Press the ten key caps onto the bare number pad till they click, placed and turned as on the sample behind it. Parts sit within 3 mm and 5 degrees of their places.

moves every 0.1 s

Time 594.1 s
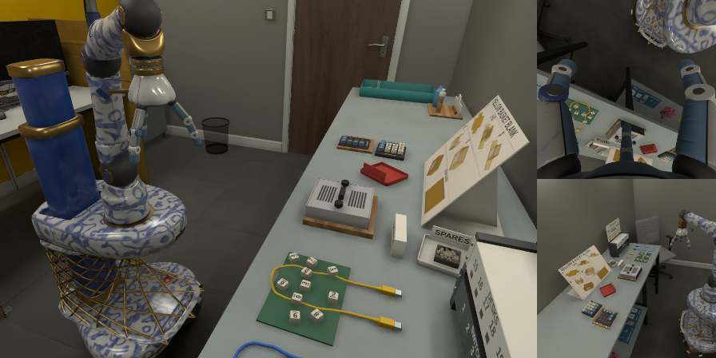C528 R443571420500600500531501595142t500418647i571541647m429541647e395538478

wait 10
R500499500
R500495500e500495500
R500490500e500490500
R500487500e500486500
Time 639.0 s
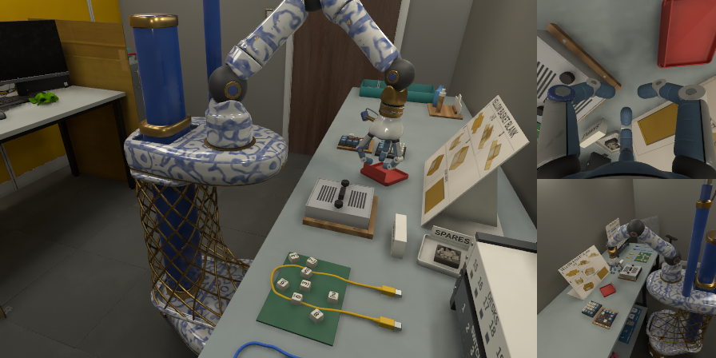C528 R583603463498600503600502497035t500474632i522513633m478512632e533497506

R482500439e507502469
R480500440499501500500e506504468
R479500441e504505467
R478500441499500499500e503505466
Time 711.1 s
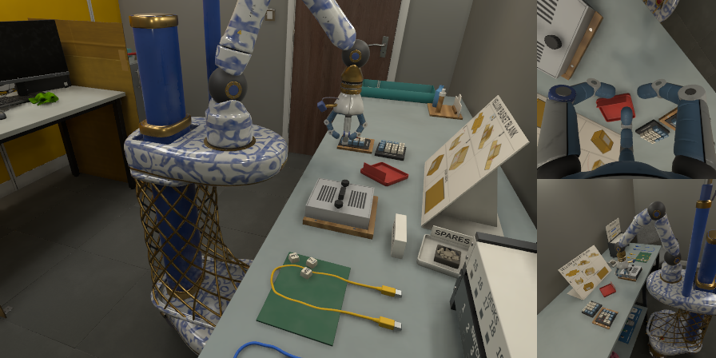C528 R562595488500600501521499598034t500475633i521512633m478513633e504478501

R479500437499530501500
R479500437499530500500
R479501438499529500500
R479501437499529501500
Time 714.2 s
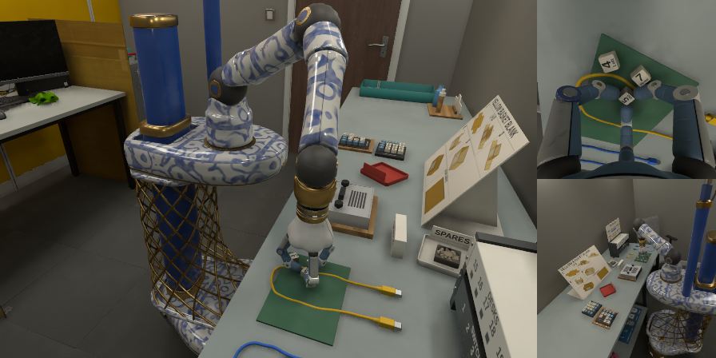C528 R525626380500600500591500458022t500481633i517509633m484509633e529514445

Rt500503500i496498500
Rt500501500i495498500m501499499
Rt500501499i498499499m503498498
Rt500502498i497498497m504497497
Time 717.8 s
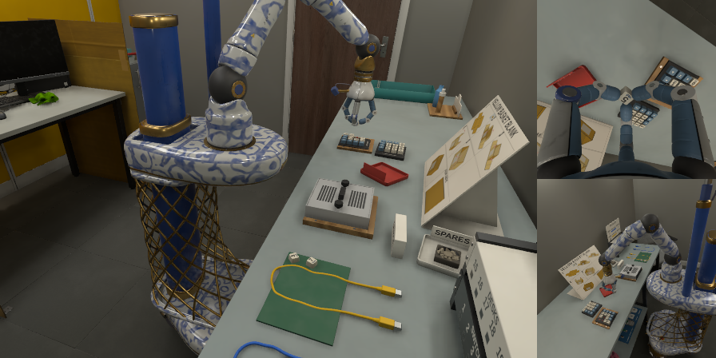C528 R582595533500600499536501593018t500482632i515508632m486508632e514487521

R524513562501480500500e520527529
R524521560501482499500e523531527
R522530552501484499500e524534525
R517536542501486500500e523536522
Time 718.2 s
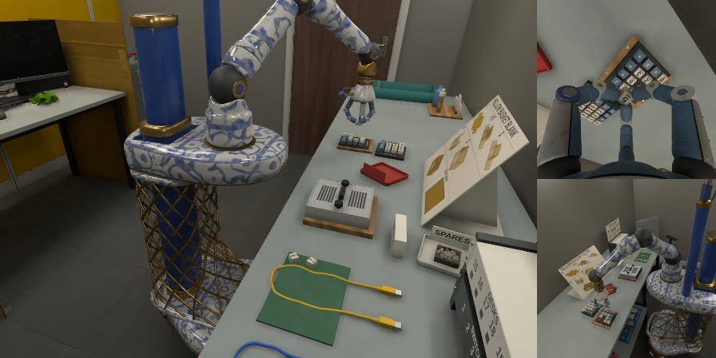C528 R591606558499600498510502600018t500482632i515508632m486508632e523501534

R513536529501491499500i496498497m502498499
R508531517501495499500
R504521506
R502512500
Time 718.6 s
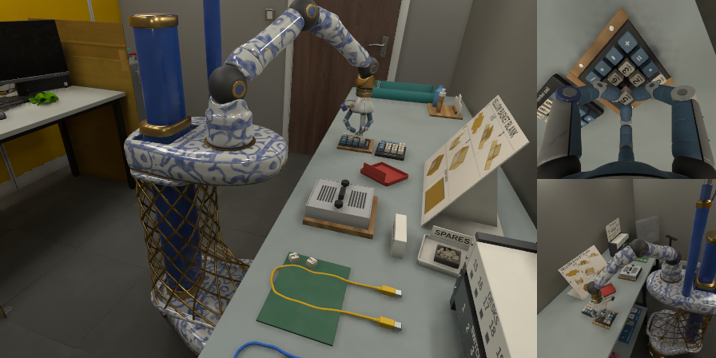C528 R594617565500600499503501600018t500482632i515508632m486507633e529512540

R501505499501500499500i498498498m502499499
hold
R501500499
hold
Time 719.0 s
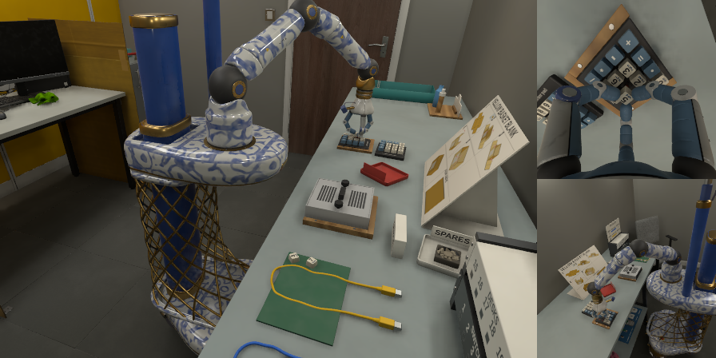C528 R594618565500600499503501600019t500482632i515508632m486508633e530512540

hold
hold
R499504500500502500500
R499507500500503500500
R500506499
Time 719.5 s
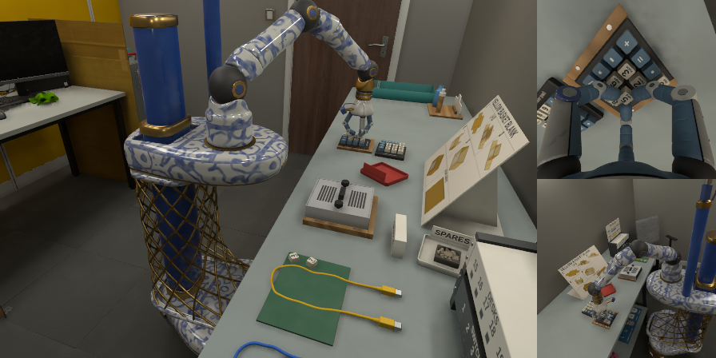C528 R594620565500600500505500600019t500482632i515508632m486508633e530513540

R500504499
hold
hold
hold
Rt500501500i499499500m501499500
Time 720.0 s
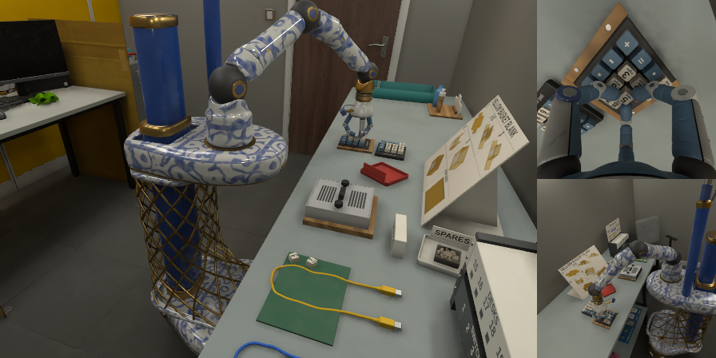C528 R594621565500600500505500600019t500482632i515508632m486508633e530514540

Rt500500499i499500500m501500500
Rt500499500i501501500m499501500
Rt500498500i502501500m498501500
Rt500497500i503501500m497501500
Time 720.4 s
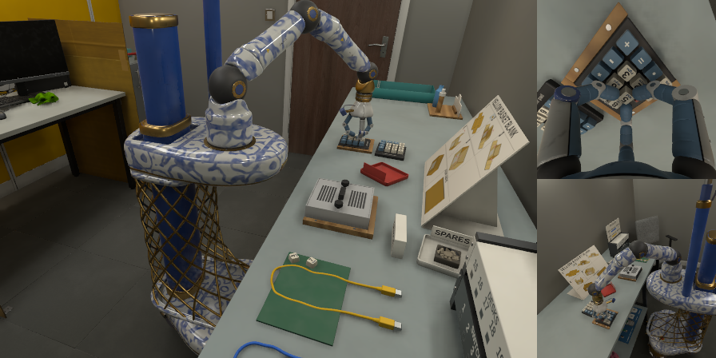C528 R594621565500600500505500600021t500480632i517508632m485508633e530513540

Ri502501500m498501500
Rt500499500
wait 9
R498497500t500506500i496499500m505498500
R497494500
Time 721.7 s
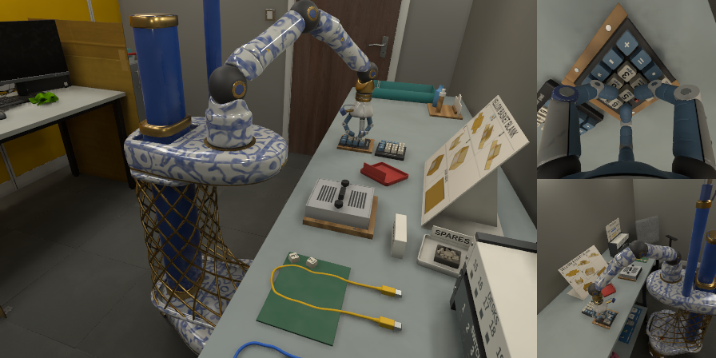C528 R593620565500600500505500600023t500480632i518509632m484509633e530513540

Ri496499500
R500498500t500504500i496498500m505497500
Rt500504500i496498500m505497500
R500500500i496498500
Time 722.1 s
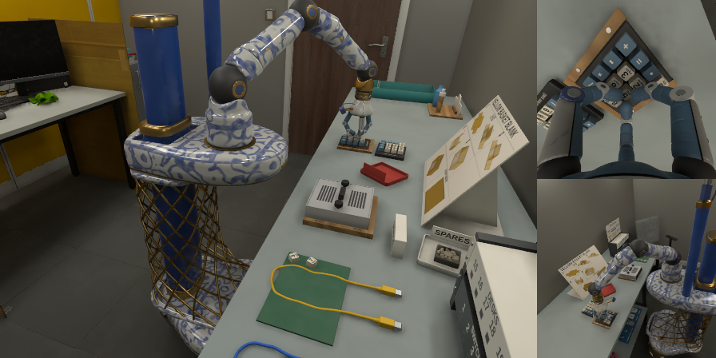C528 R593619565500600499505501600011t500486632i513507632m490506633e529512540

R500502500t500504500i496498500m505497499
R500503500t500504500i496498500m505497499
R500503500t500504500i496498500m504498500
Rt500505500i496498500
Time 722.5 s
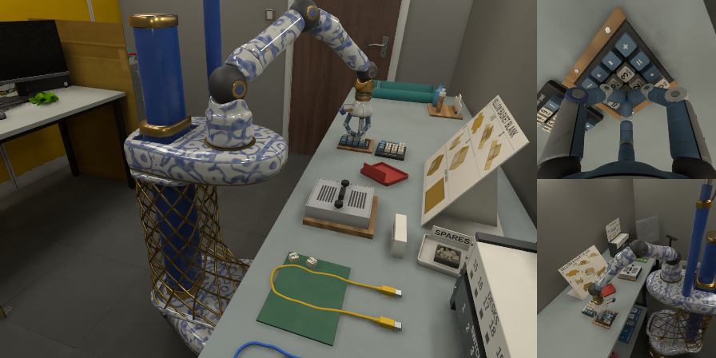C528 R593620565500600499505500600001t500491633i509505633m494503633e530513540

R500500499500497500500t500505500i496498500m502499500
R500500499500494500500i495497500
R500501500501495501500t500508494i489494492m511493491
R500503501t500516487i480488480m521487479
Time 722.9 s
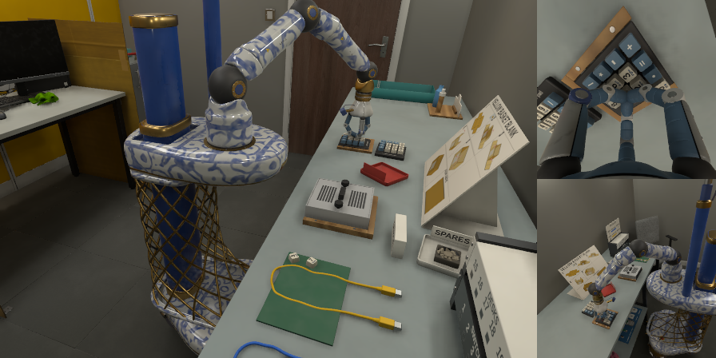C528 R593620564500600500499500600000t500493634i507504634m494504634e530513539

R500506500500499500500t500522479i473484468m527484467
R499509500i475485471m526483469
R499509500t500520482i475486472
R499510500m525484471
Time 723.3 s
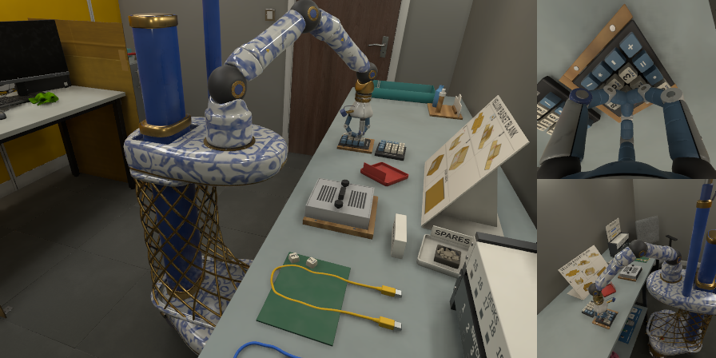C528 R593621565501600500498500600000t500495632i506503632m496503632e531513539

hold
hold
R499505500t500516486i478488477m522486476
R499498500t500503494i491496489m508494489
R499484499t500487500i509506499m490505499
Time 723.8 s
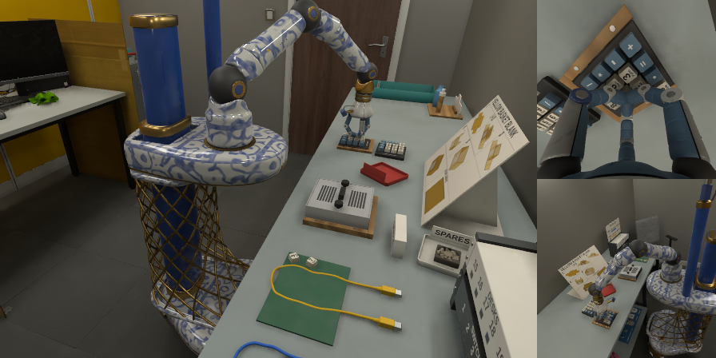C528 R593621565500600500498500600000t500494632i506502631m496503632e531513539

R499469497500501500500t500481502i515510501m483509501
R495458489500503500500e484475492
R491455480500505500500t500490502
R485461467500508500500t500497500
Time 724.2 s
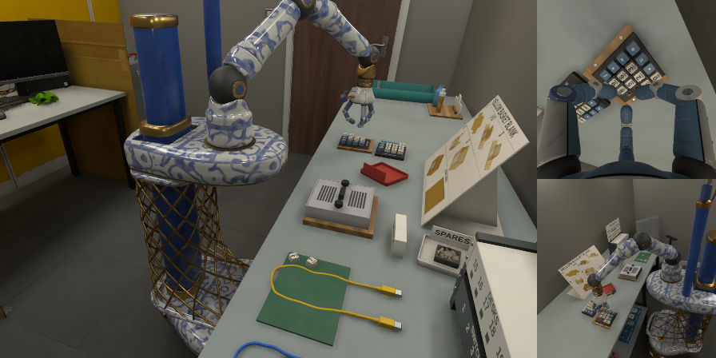C528 R591604560501600500503500600030t500476633i520511632m480511633e524502535

R481470455499511501500
R477481447499513501500
R475491443500514501500
R474497441500514501500e482479477
